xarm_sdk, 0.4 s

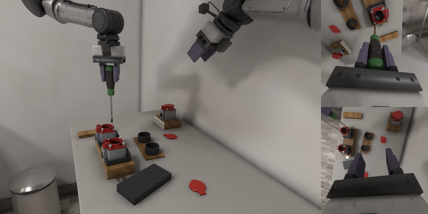R 294 -176 346, 29 60 -74, 91 -42 1, 50. L 227 103 258, 2 0 -100, -30 95 0, 29. Base. Camera -353 -271 372, 91 30 -30, 33 -94 4
right.set_servo_cartesian([293.7, -175.7, 346.2, 179.6, -41.9, 65.3])
right.set_gripper_position(450)
left.set_servo_cartesian([226.6, 102.6, 258.5, -179.9, 1.2, -162.7])
left.set_gripper_position(260)
base.move(0.0, 0.0, 0.0)

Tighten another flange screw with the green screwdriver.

right.set_servo_cartesian([293.6, -175.7, 345.9, 179.6, -41.9, 65.3])
left.set_servo_cartesian([225.5, 102.9, 258.6, -179.9, 1.2, -106.4])
left.set_gripper_position(0)
base.move(-0.1, -0.2, 0.0)
